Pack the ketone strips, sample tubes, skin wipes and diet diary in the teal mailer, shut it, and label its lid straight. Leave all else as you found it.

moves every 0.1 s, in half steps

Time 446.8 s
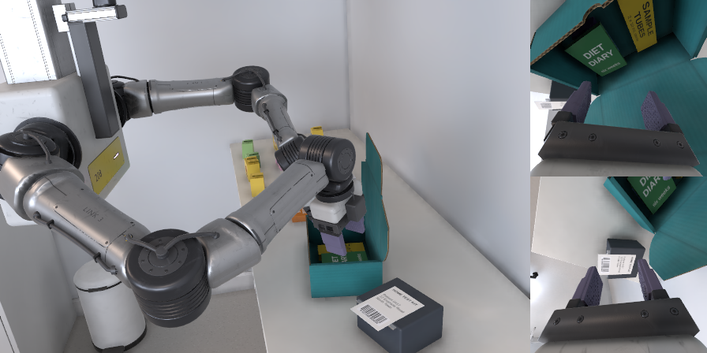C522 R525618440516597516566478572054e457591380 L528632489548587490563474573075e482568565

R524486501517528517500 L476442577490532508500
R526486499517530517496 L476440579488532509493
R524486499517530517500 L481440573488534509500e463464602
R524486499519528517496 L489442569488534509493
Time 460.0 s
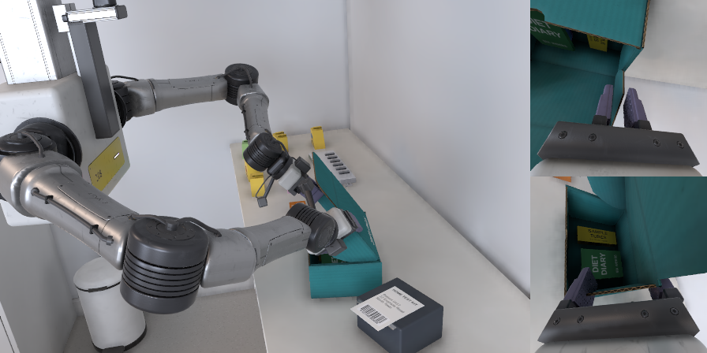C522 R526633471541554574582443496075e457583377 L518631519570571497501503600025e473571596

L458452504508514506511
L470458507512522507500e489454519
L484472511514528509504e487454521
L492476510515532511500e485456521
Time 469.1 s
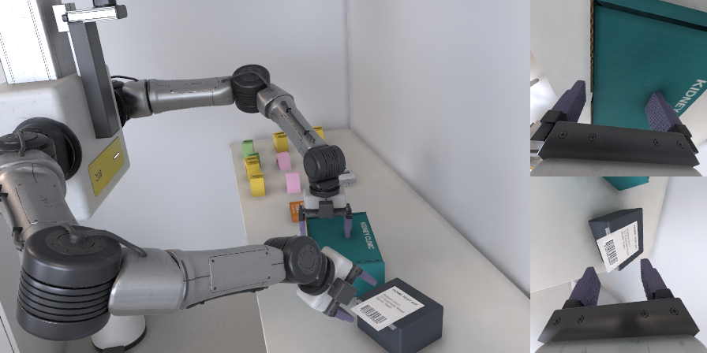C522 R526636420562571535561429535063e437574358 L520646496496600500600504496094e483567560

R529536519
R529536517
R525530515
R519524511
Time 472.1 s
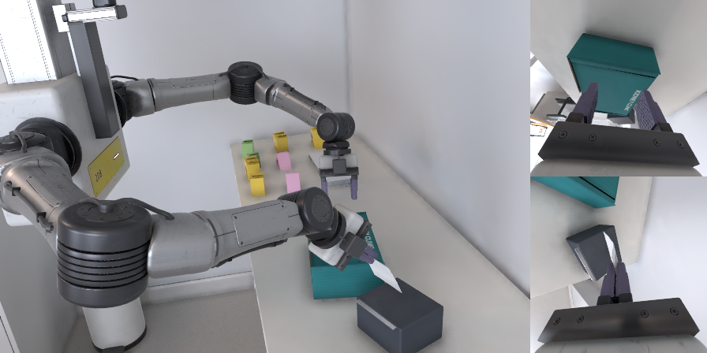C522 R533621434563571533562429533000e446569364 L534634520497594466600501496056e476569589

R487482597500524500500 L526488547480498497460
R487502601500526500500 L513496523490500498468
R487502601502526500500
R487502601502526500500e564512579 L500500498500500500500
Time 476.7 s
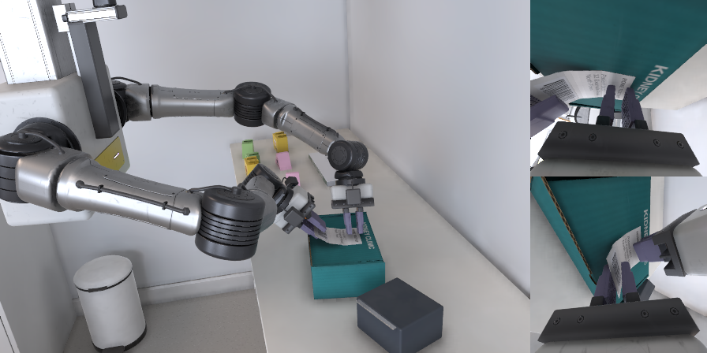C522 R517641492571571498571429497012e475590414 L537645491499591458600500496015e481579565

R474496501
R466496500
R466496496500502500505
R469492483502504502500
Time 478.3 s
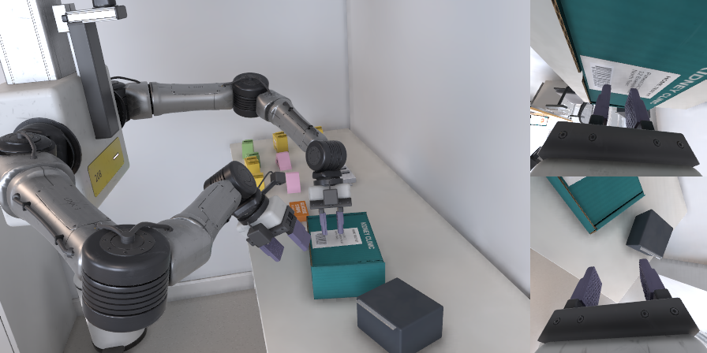C522 R500625447557582507577450460060e447580367 L523643489499591458600499496026e481574573

L494514498e500508498
L498510498e502506494
hold
L500500500
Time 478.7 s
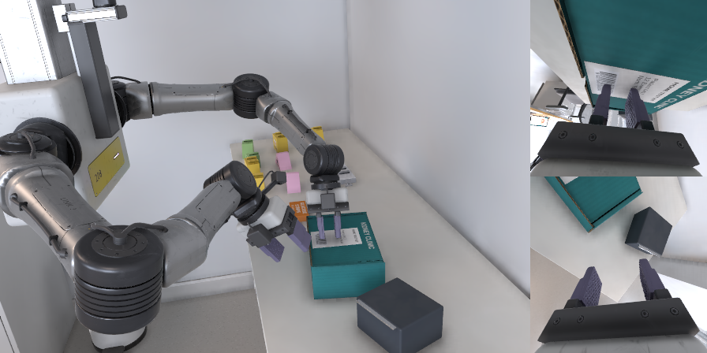C522 R500624446557582507577450459060e447580366 L522645489499591458600500496026e481575573

hold
hold
hold
R498500500500500500534 L500480500500500500509
L498458506500500500524
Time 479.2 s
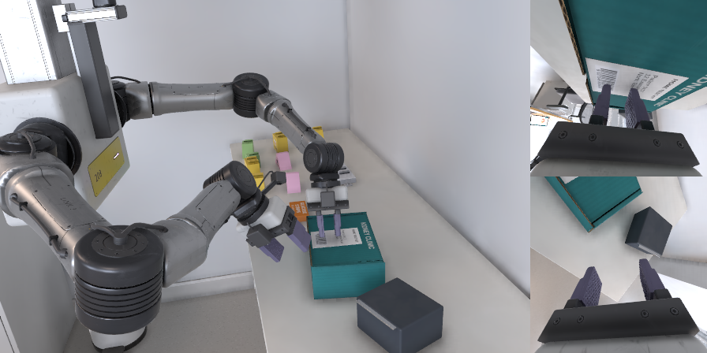C522 R500624446557582507577450459060e447580366 L522642489499591458600500496026e481574573

R500500500 L490444533
L477444563500500500537e483456569
Re500502500 L466450586e472456587
L463460596500500502539e463468596
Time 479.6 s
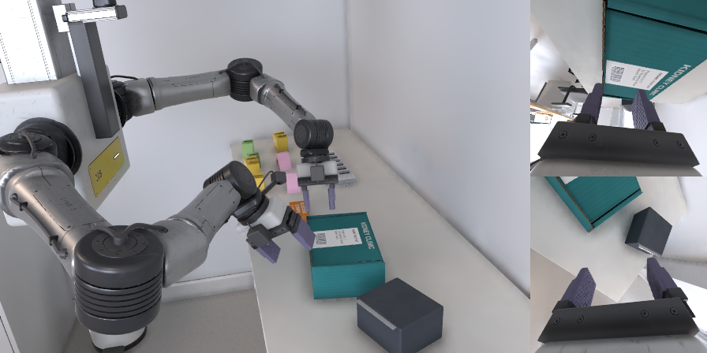C522 R500625446557582507576450459085e446580366 L517631503499591458600499496052e477566586

L461466598e456476594
L461466598500500500533e450476592
L463468596e446478587
L466470590500500500520
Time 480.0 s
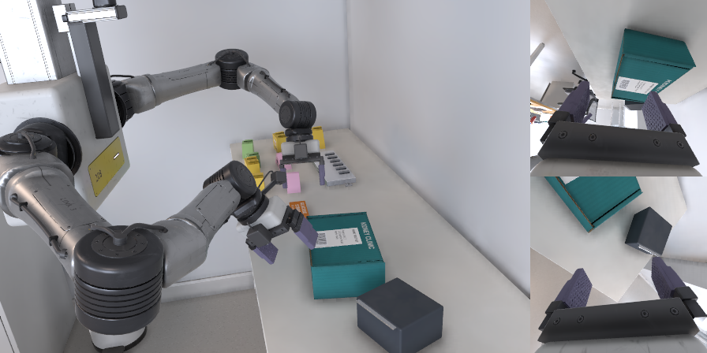C522 R500625446557582507577450459094e446580366 L510624523499591458600499497088e467561606

L473476571500500502500
L480482549
L491492524
hold
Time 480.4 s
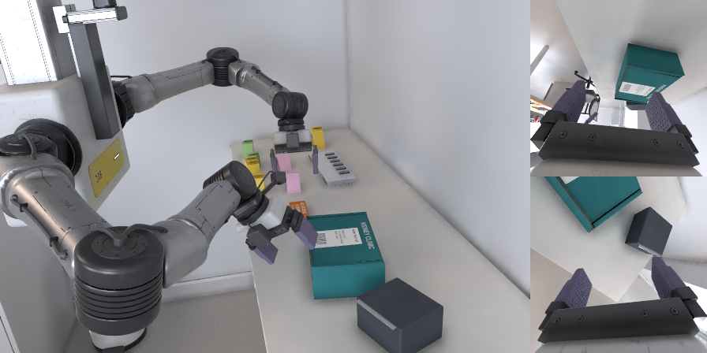C522 R500624446557582507576450459094e446580366 L506621532499591458600500497094e460560616

L500500500
hold
hold
hold
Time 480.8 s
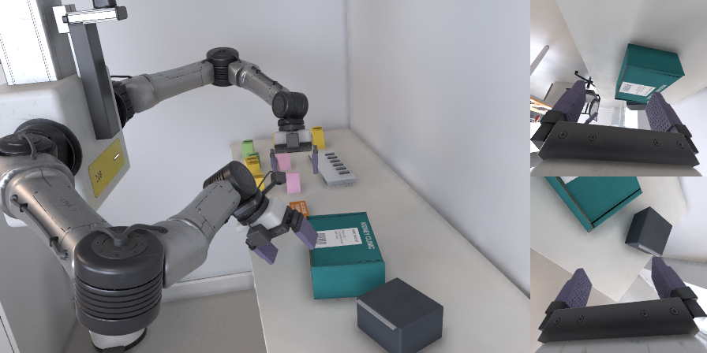C522 R500624446557582507576450459094e446580366 L506621532499591458600500497094e460560616

hold
hold
hold
hold
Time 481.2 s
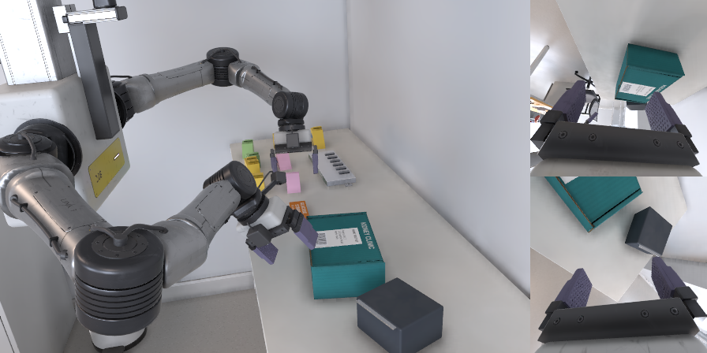C522 R500624446557582507576450459094e447580366 L506621532499591458600500497094e460560616

done
